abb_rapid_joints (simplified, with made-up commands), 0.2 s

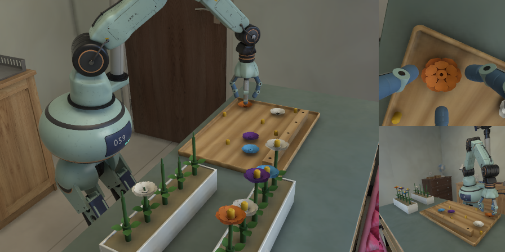R joints -45 40 89 -7 45 57, 379 398 51, 0 1 -100, 99 -12 0, 62, tips 0 -39 147, 34 19 147, -34 19 147. Torso joints 274. Base. Camera 918 -985 699, -44 77 -46, 87 48 -3
MoveAbsJ [-44.7,40.5,89.1,-7.5,44.6,56.9], v10, fine, tool0;
g_MoveTo 62.4;
Set_thumb [0.0,-39.3,146.6];
Set_index [33.8,19.3,146.6];
Set_middle [-34.2,19.4,146.6];
Set_torso [273.6];
Set_base [0.0,0.0,0.0];

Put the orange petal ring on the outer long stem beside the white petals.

MoveAbsJ [-44.8,42.0,89.0,-8.2,43.4,58.0], v80, fine, tool0;
g_MoveTo 63.0;
Set_thumb [0.0,-39.9,146.7];
Set_index [33.4,19.9,146.6];
Set_middle [-34.4,19.4,146.5];
Set_base [0.0,-0.2,0.0];
